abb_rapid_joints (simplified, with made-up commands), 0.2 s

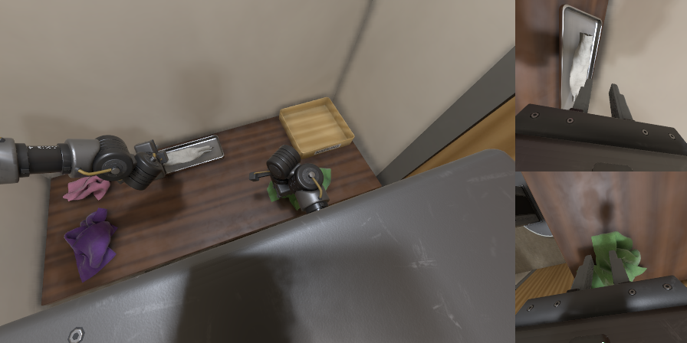R joints -4 -6 2 104 -32 -101 -60, 379 -195 68, 1 -1 -100, 100 -1 1, 28. L joints 78 21 -126 97 -28 -58 59, 601 160 174, 72 -1 -70, 70 0 72, 30. Torso joints 943. Base. Camera 110 -21 819, 43 -16 -89, -34 -94 0
T_ROB_R: MoveAbsJ [-3.5,-5.8,1.7,103.8,-32.1,-101.4,-59.9], v10, fine, tool0;
T_ROB_R: g_MoveTo 28.1;
T_ROB_L: MoveAbsJ [78.2,21.2,-125.6,97.1,-28.3,-58.0,58.6], v10, fine, tool0;
T_ROB_L: g_MoveTo 29.7;
Set_torso [943.1];
Set_base [0.0,0.0,0.0];

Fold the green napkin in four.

T_ROB_R: MoveAbsJ [-3.4,-4.3,-2.3,100.4,-31.8,-98.8,-55.9], v150, fine, tool0;
T_ROB_R: g_MoveTo 25.1;
T_ROB_L: MoveAbsJ [78.2,21.2,-125.7,97.1,-28.1,-58.0,58.6], v10, fine, tool0;
